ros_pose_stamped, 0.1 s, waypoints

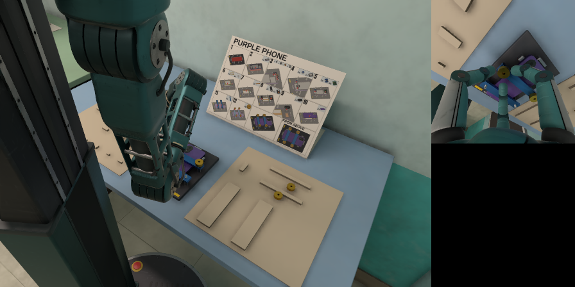R 74 306 68, 0 0 -100, 96 -30 0, 34, tips 0 -25 152, 22 13 152, -22 13 153. Base. Camera 212 -382 719, 0 73 -68, 100 5 6
pose: {position: {x: 0.0736, y: 0.3064, z: 0.0679}, orientation: {x: -0.805, y: -0.593, z: 0.000, w: 0.002}}
gripper: {position: 0.0339}
thumb: {thumb_x: 0.0000, thumb_y: -0.0251, thumb_z: 0.1522}
index: {index_x: 0.0219, index_y: 0.0127, index_z: 0.1521}
middle: {middle_x: -0.0220, middle_y: 0.0127, middle_z: 0.1528}
base: {forward: 0.0000, left: 0.0000, turn_left: 0.000}

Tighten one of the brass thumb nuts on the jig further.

pose: {position: {x: 0.0736, y: 0.3064, z: 0.0559}, orientation: {x: -0.805, y: -0.594, z: -0.001, w: 0.000}}
gripper: {position: 0.0335}
thumb: {thumb_x: 0.0000, thumb_y: -0.0252, thumb_z: 0.1522}
index: {index_x: 0.0226, index_y: 0.0136, index_z: 0.1525}
middle: {middle_x: -0.0219, middle_y: 0.0129, middle_z: 0.1528}
base: {forward: 0.0001, left: 0.0000, turn_left: 0.000}
